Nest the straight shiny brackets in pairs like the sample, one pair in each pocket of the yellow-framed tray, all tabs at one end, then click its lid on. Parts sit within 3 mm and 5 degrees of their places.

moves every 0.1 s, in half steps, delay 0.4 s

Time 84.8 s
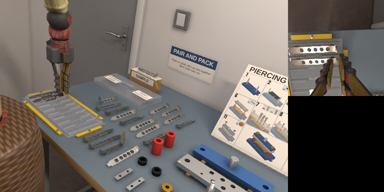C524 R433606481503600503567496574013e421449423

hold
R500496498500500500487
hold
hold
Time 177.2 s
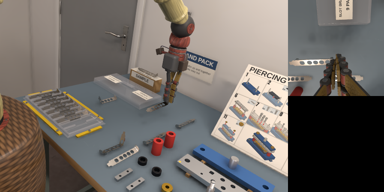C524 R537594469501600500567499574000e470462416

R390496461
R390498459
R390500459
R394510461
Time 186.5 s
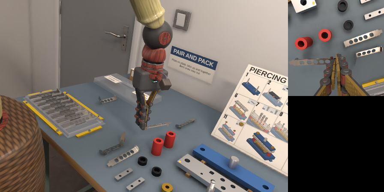C524 R515595421501600500410501457000e454446391

R442496531502606500500
R444498531502606502500
R446498530502604502500
R446498528502604500500
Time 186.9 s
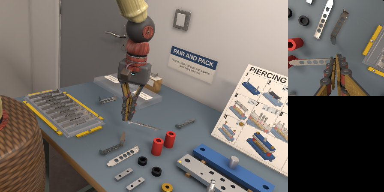C524 R502595428501600500406501535000e447444393

R444498529502604500500
R444500529502606500500
R444510529502606502500
R448522526502598502500
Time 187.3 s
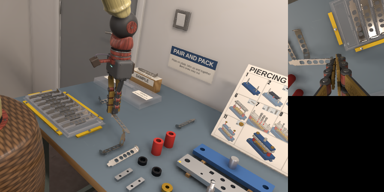C524 R490595436501600500459501591000e441442395

R462526520502572502500
R478522512502544500500
R492510502502522500500
hold
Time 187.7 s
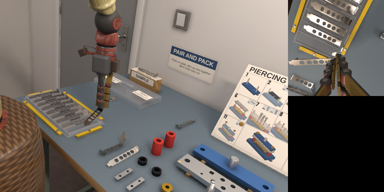C524 R478596442501600499535500594000e436442398

R500496496
hold
hold
hold
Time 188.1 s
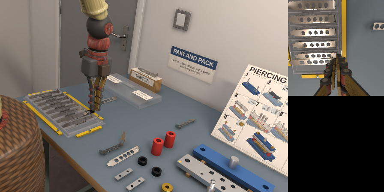C524 R473601446501600500567500575000e436444402

R502498498
hold
hold
R496506498504500498500
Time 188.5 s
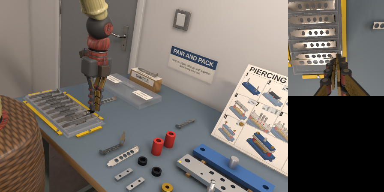C524 R473601446500600500568500574000e436444402

R492514502506500496500
R492518502506500496500
R494516502506500498500
R496512498
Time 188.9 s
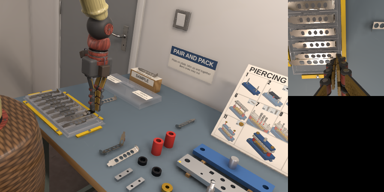C524 R473601446500600500568500574000e437444402

R500506498502500500510
R502500498500500500507
R500498496
hold
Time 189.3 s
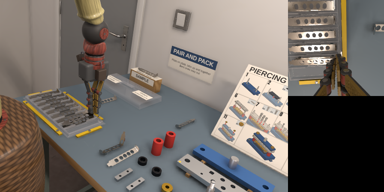C524 R471605447503600503568496574000e437446403

hold
hold
hold
hold
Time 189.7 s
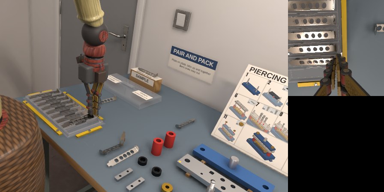C524 R471606447503600504567495574000e437446403

R500484498
R504468498500496500500
R516456500500482500500
R534454500500462500500
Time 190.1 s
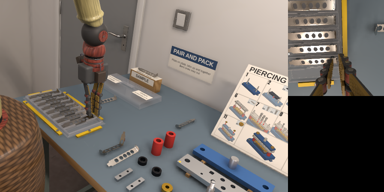C524 R471606447503600504568495574013e437446403

R558468501498438500500
R576486503498418500500
R586498503498404500500
R592498503498398500500
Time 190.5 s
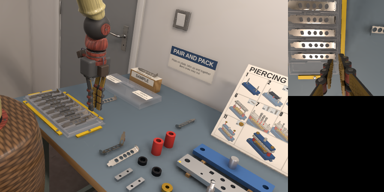C524 R473600447502600504560495580013e435444400

R592496503498396498500
R594496503498392498500
R596496503498390498500
R596496503498390498500
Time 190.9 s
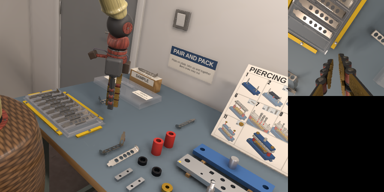C524 R490597448499600504502496600013e442445401

R596498503500390496500
R596496505500392496500
R594496505500392496500
R596496505500390496500
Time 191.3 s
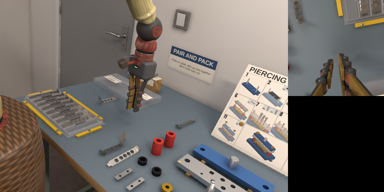C524 R511597449497600502429497571013e455450404

R594498503502394496500
R590498505502398498500
R570496503500418498500
R546496504500446496500
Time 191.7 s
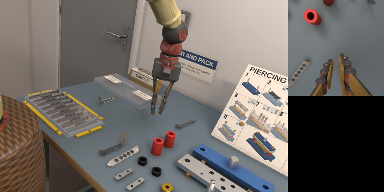C524 R532597450498600500400498497013e467457407

R520496500502470496500
hold
hold
hold
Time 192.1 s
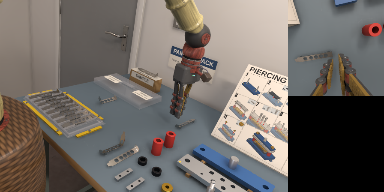C524 R550597451499600499424499436013e477464408

hold
hold
R498496500
R496496500
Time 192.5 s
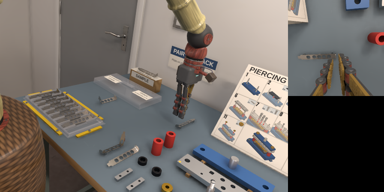C524 R552597451500600500429500429013e478465408

hold
R496496500
hold
hold
R498516500
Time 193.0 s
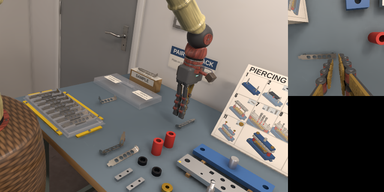C524 R552597451500600500429500429013e478465408

R500534500
R500544500
R500540500500500500500
R498530498
R498516498
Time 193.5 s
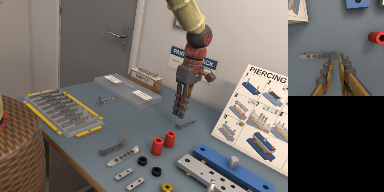C524 R552598451500600500429501429013e478465409

hold
hold
R498496500
R498498500500500500487
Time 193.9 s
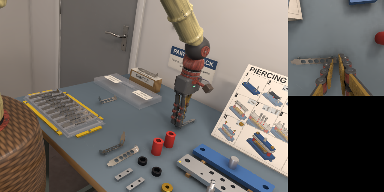C524 R552607451500600500429500429013e482471411

hold
hold
hold
hold
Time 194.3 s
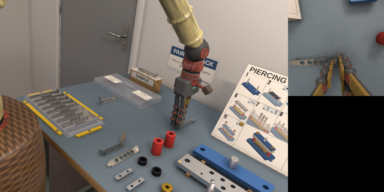C524 R552608451500600500429500429013e482471411

hold
hold
hold
hold
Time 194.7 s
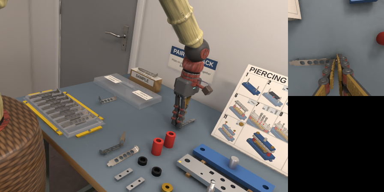C524 R552609451500600500429500429001e482471411

hold
R496482498
R496464498500502500500
R490442498500510498500
R476434496500524500500
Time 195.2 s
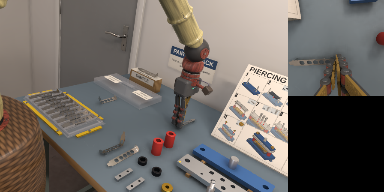C524 R552609451500600500429500429000e482471411

R452444494500552500500
R430466491500580500500
R414486489500600500500
R408494487500608502500
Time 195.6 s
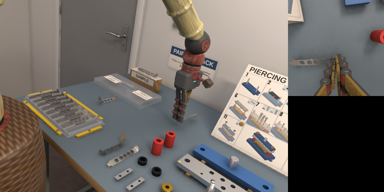C524 R551600451501600500425501433000e479467409

R406498487500612502500
R406498487500614502500
R406498485500614502500
R406496485502614500500
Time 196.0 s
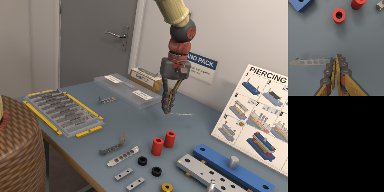C524 R535594449501600500401501490000e469457406

R406496485502614500500
R406496485500612502500
R408498487500610502500
R412500487502610502500
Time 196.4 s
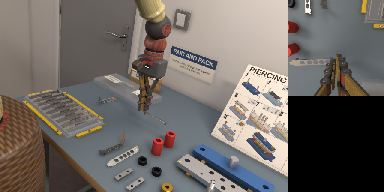C524 R515595447501600500426501568000e457451403

R414510487502608502500
R416522485502602502500
R436528489500580502500
R458528492500552502500e494512510
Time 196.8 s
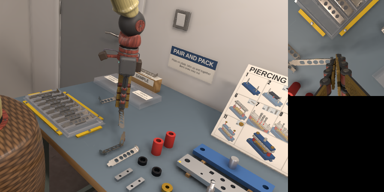C524 R495595444501600500500500600000e446445400

R480516496500526500500e498510508
R494504496e500504504
Re502500502
hold
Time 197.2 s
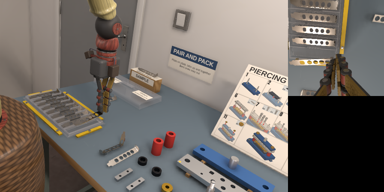C524 R479600442500600500562500579000e439444399

hold
hold
R502498498
R502498496
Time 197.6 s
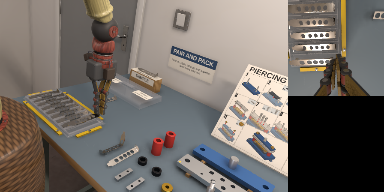C524 R478602442501600500567500574000e438445399

R502496496
hold
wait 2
R500508498502500500500
R500518496504500500500
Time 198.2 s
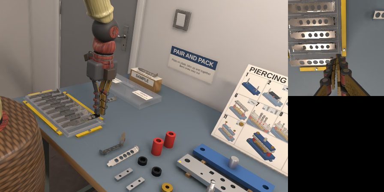C524 R478602441501600500567500574000e438445399

R500522496506500498500
R500520496
R500512496
R500506498500500500510
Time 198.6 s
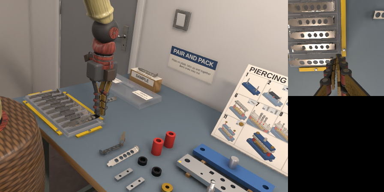C524 R478603441501600500567499574000e439445400

R500502498500500500507
hold
hold
hold
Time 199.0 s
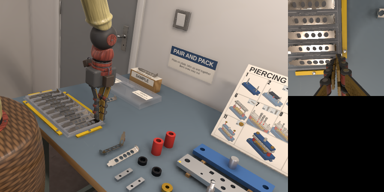C524 R478607441502600503567497574000e441447401

hold
hold
hold
R500482498
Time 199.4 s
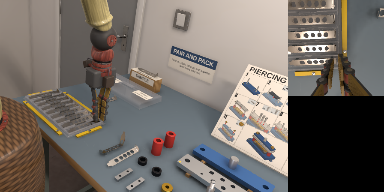C524 R478607441502600502567497574013e441448401

R504468494
R516454484
R534448468
R560462447498500502500
R581484431
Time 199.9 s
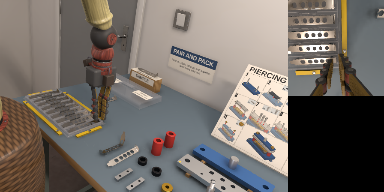C524 R478605441502600503567497574013e440447401

R593496421
R595498417496500500500
R591498419
R583498425
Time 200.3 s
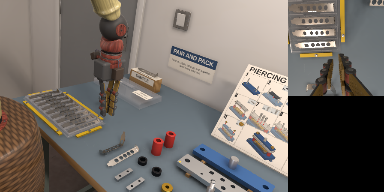C524 R487597433501600502567498574013e439443394

R561498443496498498500
R540498464
R518498484
hold
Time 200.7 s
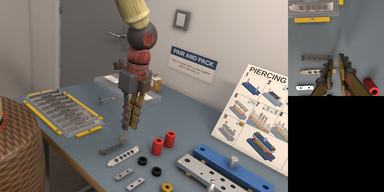C524 R505597418500600502567499574013e449445388

R496498500
R496498500500500500500
hold
hold
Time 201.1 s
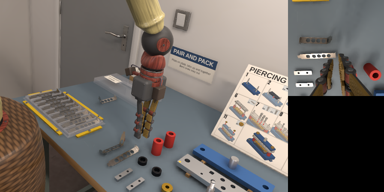C524 R515597409500600500566500575013e454446386

hold
hold
R496498500
hold
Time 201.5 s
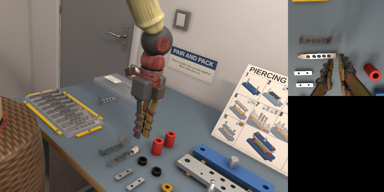C524 R515597409500600500566500575013e454446386

R496496500
hold
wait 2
R498516498
R496536498
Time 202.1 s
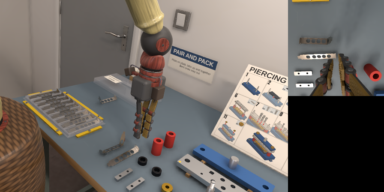C524 R515597409500600500566500575013e454446386

R496544498
R498540500
R498530498
R498516498
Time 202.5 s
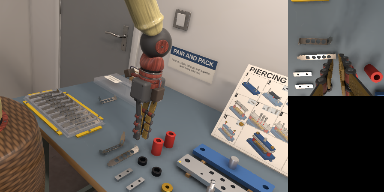C524 R515598409500600500566500575013e455447386

R498504500
hold
hold
R498496500500500500487
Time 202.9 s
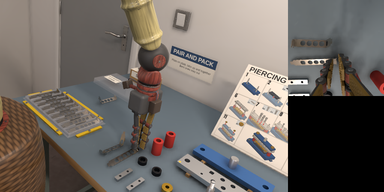C524 R515608409500600500566500575013e460452388

hold
hold
hold
hold
hold
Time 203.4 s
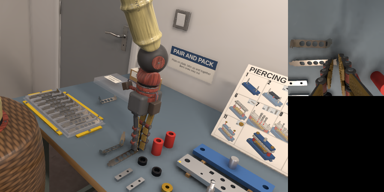C524 R514609409500600500566500575013e461452389

hold
hold
hold
hold
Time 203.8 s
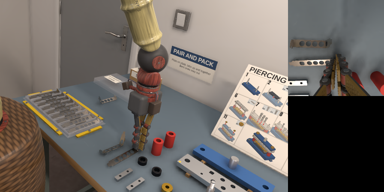C524 R514609409500600500566500575001e461452389

R498482498
R498466500
R490444506
R476434516
R450446538500502500500
R427468563
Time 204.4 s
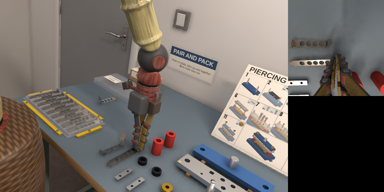C524 R514608409500600500566500575000e460451388

R409486579
R401498583
R401512581
R409522575502502502500
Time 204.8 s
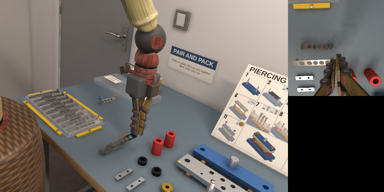C524 R509596413501600500567499574000e450445387

R430526555
R454524534
R478516514
hold
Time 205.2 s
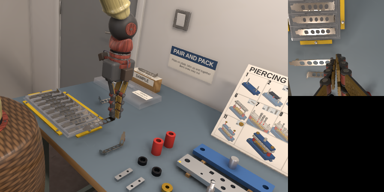C524 R490596431501600499567500574000e440443393

hold
hold
hold
hold
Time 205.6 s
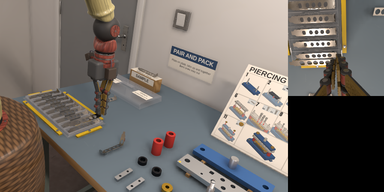C524 R479600440501600499568500574000e438444398

hold
R502498498
hold
hold
hold
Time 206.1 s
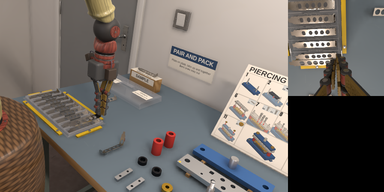C524 R479601440500600500568500574000e439445398

R494506500504498498500
R488514502506498496500
R488518502506498496500
R492516502
R496512500502500500500
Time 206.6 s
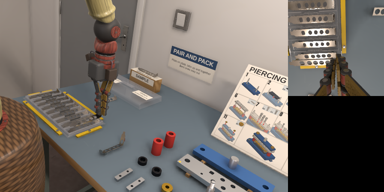C524 R479601440500600500568500574000e439445399

R500506500502500500510
R500502498502500500507
R500498496500500500500
hold
